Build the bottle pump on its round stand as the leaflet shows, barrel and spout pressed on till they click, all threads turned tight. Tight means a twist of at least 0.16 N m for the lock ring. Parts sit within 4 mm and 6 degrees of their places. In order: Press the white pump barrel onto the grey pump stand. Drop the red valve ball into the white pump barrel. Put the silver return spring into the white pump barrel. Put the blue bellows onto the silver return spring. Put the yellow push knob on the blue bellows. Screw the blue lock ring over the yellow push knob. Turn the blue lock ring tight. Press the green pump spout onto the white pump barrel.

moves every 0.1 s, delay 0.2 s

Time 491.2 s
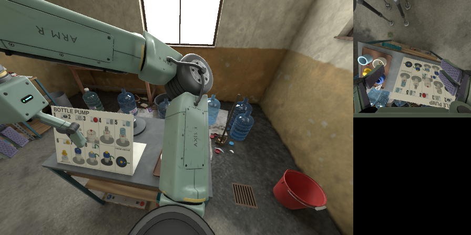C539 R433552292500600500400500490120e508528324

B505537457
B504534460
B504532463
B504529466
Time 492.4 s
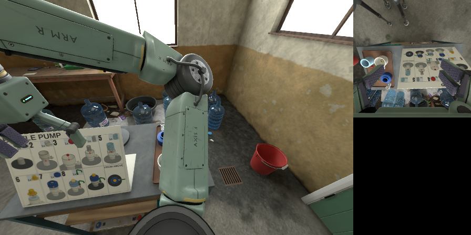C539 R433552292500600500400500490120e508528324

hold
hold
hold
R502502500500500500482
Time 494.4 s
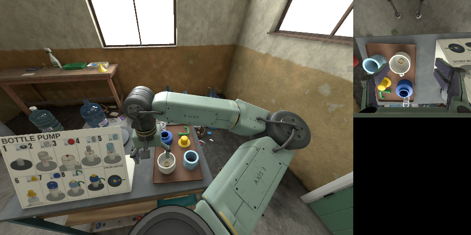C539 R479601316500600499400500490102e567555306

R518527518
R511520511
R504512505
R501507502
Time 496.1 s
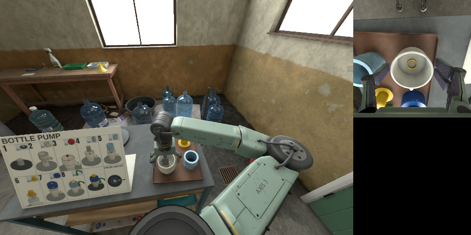C539 R490629326500600500400500490102e576573299

R500500500500500500468
hold
hold
hold
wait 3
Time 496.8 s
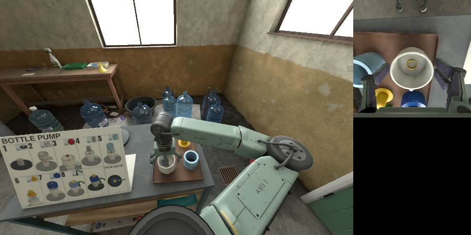C539 R490630326500600500400500490102e576573299

hold
hold
hold
hold
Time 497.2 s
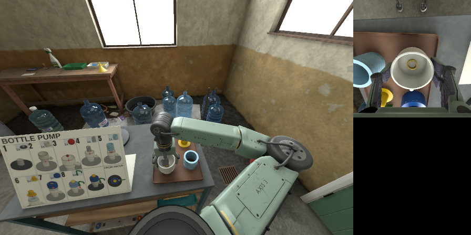C539 R490629326500600500400500490083e576573299

hold
R500495500
R500484500
R499471502
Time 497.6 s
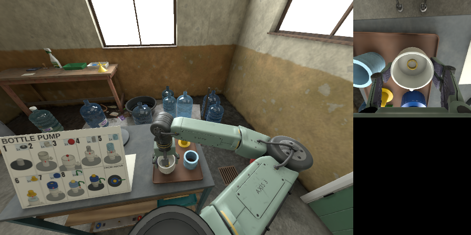C539 R490629326500600500400500490082e576573299

R498460505
R492460515
R484468528500499500500
R477480539
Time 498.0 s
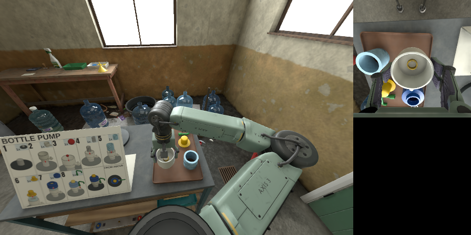C539 R489616328500600500400500490082e575568300

R474490544
R473495545501499500500
R474499546
R473500544501499500500
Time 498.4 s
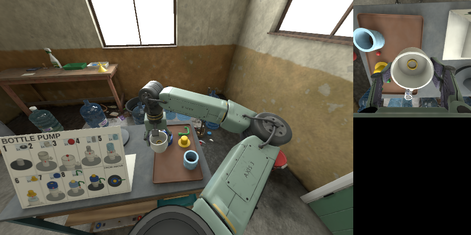C539 R479608345500600499401500489082e564562311

R470500543501499500500
R466500539
R462500535502499500500
R457501529
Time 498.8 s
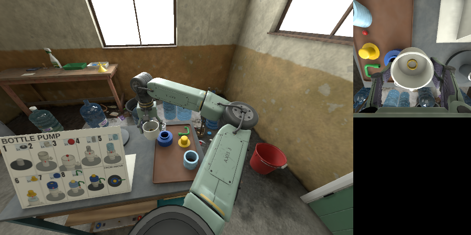C539 R467608363500600499401500487082e549560323

R453501523501499501500
R450500517501499501500
R449500513501499500500
R450500510501499500500
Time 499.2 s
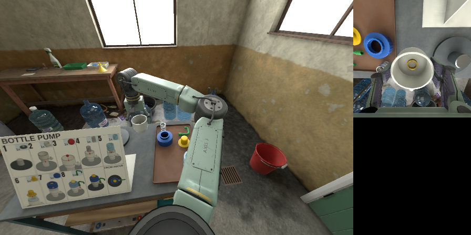C539 R451608374500600499401500486082e530560333

R449501509
R457501508501499501500
R468500506
R480500504
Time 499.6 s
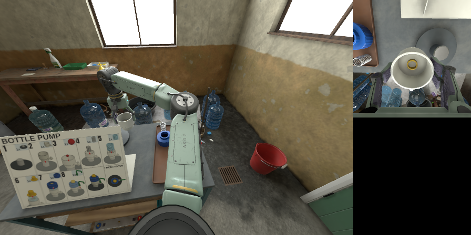C539 R427607379500600499401500485082e508560338

R489500502501500500500
R494500501
hold
hold
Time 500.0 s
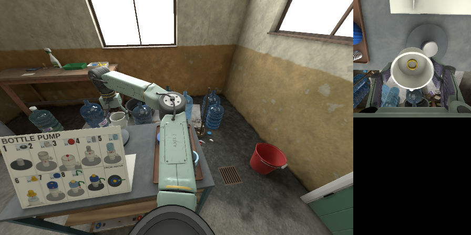C539 R419607380500600500401500484082e498560338

hold
R482502489500501500500
R465504479
R463507477
R475510484
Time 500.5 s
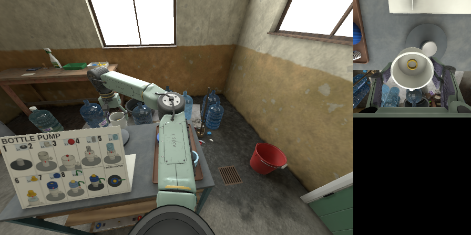C539 R416608379500600500401500485082e495560338

R487512491
R495513497
R499512500
R500510501
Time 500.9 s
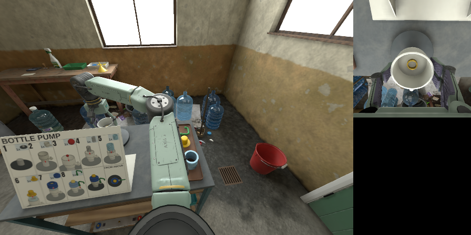C539 R405611372500600500401500485082e487561337

R499513501
R499512501
R499512500
R499512500
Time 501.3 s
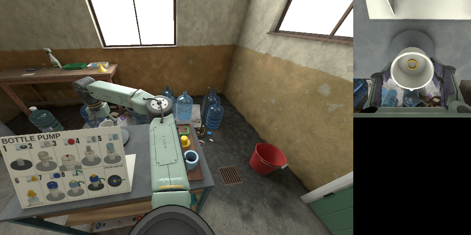C539 R404617372501600500401501485082e487564338

R498512500
R498515501
R498519501
R498522501
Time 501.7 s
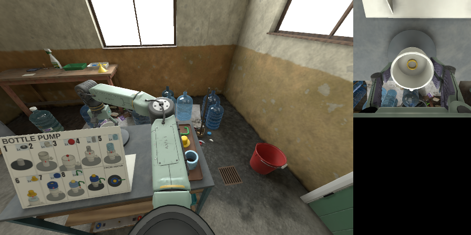C539 R404619372500600500401500485082e488565339

hold
hold
R497514500499500501500
R497511500
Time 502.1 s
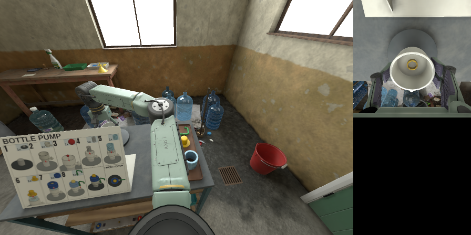C539 R404621372501600501401501486083e487566339

R497510500
hold
hold
R498505500
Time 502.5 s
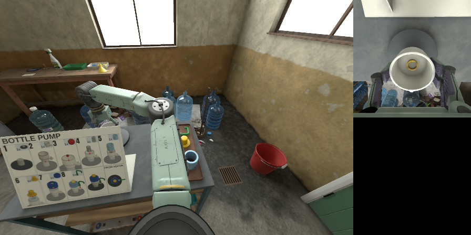C539 R405621372501600501401501486082e488566339

R498500500
R498499500
hold
hold
R498498500
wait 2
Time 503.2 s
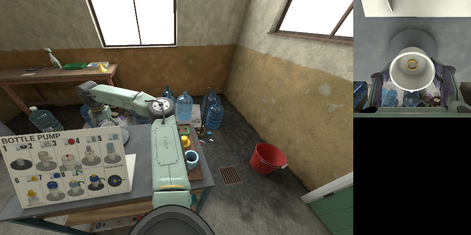C539 R405621372501600500401501486082e488566338

hold
hold
R500500500500500500500
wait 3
R500500500500500500514
R499499500
R499499500500500501500
R499499500
hold
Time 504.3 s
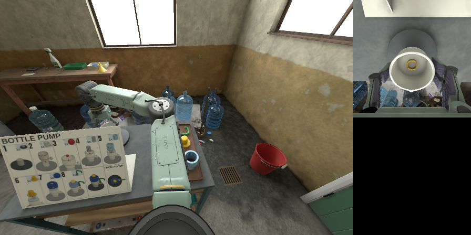C539 R405620372501600500401501486091e488565338

hold
R500499500
R500496500
R500492500
R500488500
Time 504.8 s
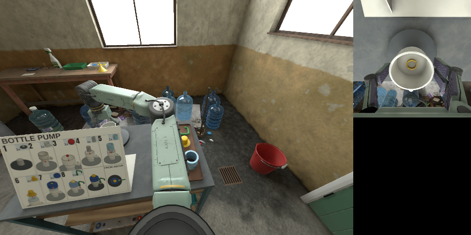C539 R405620372500600500401500486096e488565338

R500483500
R500478500
R500478500
R500487500
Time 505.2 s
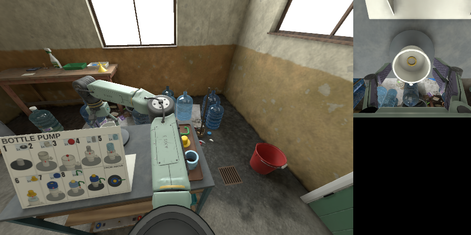C539 R405614372500600500401500486096e488563338

hold
hold
hold
R516492503500501500460
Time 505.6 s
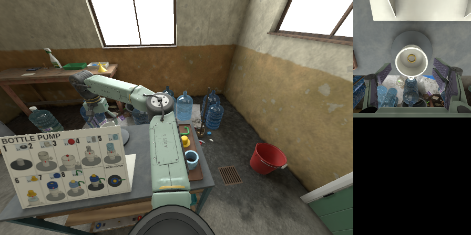C539 R405609372500600500401500486096e487560337

R533485506500502500460
R547491509500503500460
R552503509499502500460
R554510506499502500460
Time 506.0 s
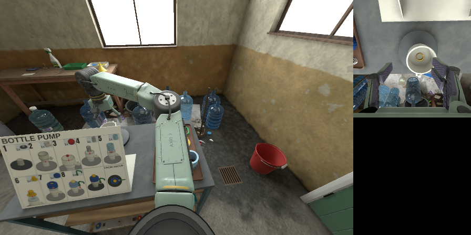C539 R414605373500600501401500488088e493558337

R556511503500503500460
R555510498500503499467
R555511493499502499500
R553511488499502500500
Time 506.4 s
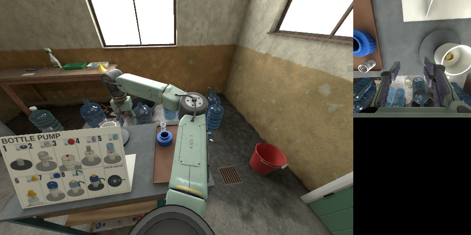C539 R437609375500600501400500492053e515560337

R553511484499502500500
R551510481499502499500
R550510480499503499500
R551511479
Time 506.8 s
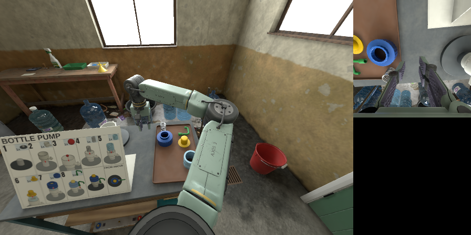C539 R460614370499600500400499495033e538562330

R551511479500502500500
R552511479500503500500
R550510479499503499500
R550510479499502499500
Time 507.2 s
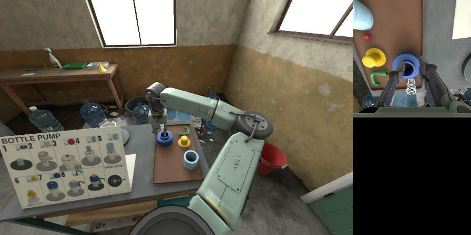C539 R482619361499600501400499498033e558565317

R550511480499502500500
R549512480499502500500
R546513481499502499500
R535512486
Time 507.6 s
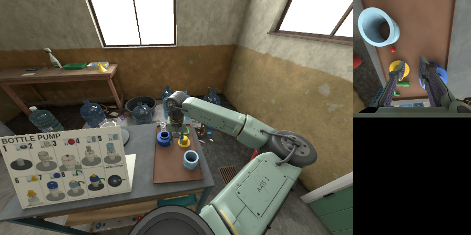C539 R504623352499600501400499502033e575568300

R522512491
R509510496
R502507499
hold
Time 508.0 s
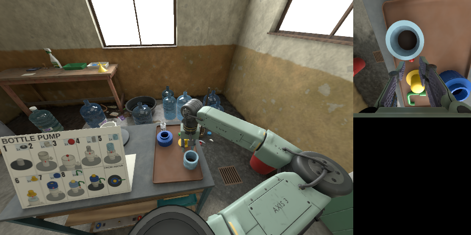C539 R517628346500600500400500503033e583572285

hold
hold
R500505500500507500500e501506499
R500510500500512500500
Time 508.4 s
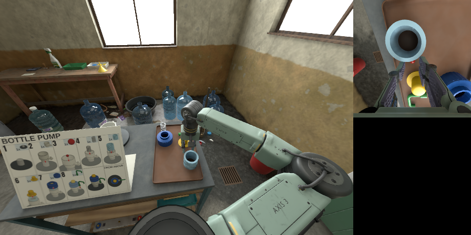C539 R517630346500600500400500503033e583573285

R500512500500509500500
R500512500
R500512500500501500500
R500511500
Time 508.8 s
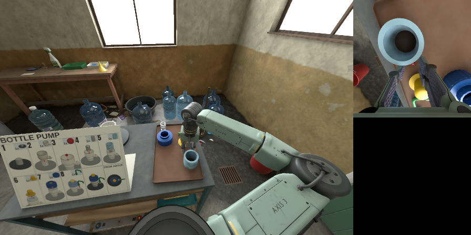C539 R517632346500600500401500515033e583574285

R500508501
R500506500
R500503500
hold
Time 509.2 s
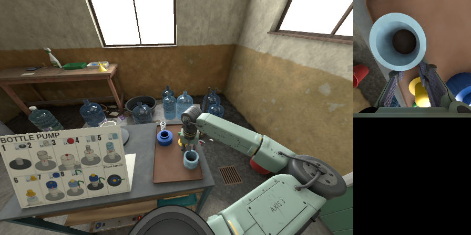C539 R517637346500600500401500515033e583576285

hold
R500500500500500500480
hold
hold
hold
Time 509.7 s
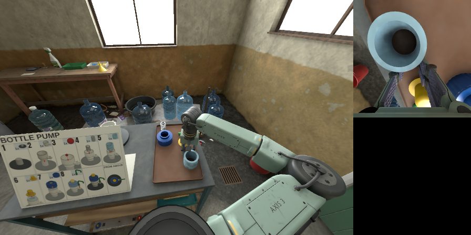C539 R517637346500600500401500515033e583576285

hold
hold
R500494500
R500484500
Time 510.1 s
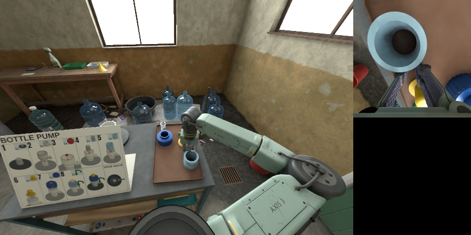C539 R517637346500600500401500515016e583576285

R498471501
R494459503
R483457507
R469466512500500500500
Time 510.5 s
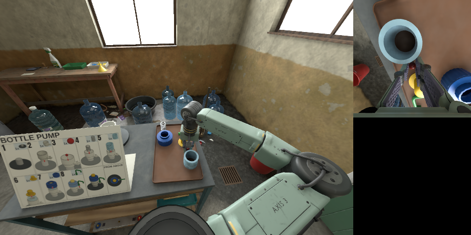C539 R517628347500600500401500515016e583573285

R458477517
R453485519
R451490520
R450492521
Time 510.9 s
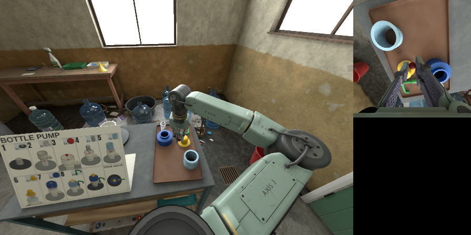C539 R503615352500600500401500515016e576564296

R450494521
R452494520
R451493521
R450493521
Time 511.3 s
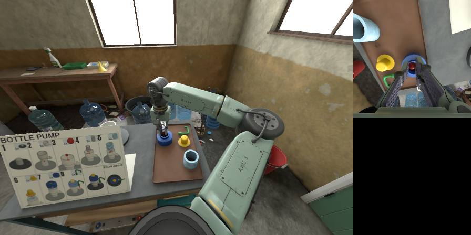C539 R481611361501600499401501515016e561560314

R451494520
R450494520
R450494518
R450494515
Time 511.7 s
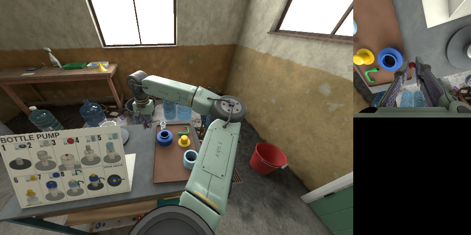C539 R460608370501600499401501515016e541557327

R449493511
R448493507
R446493502
R448494497
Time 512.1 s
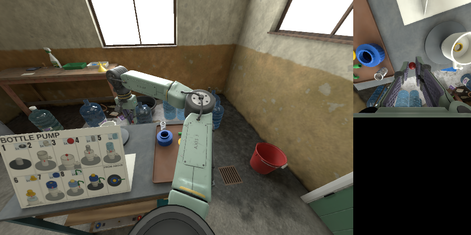C539 R438605375501600499401501515016e520556335

R450495493
R451497492
R460500494
R474504496
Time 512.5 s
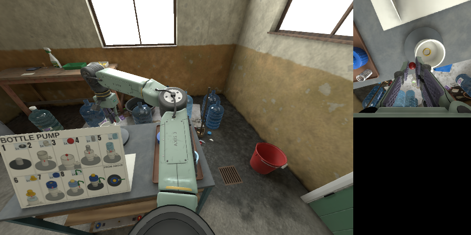C539 R415603374501600499401501515016e498555337

R487507498
R495507499
R499505500
hold
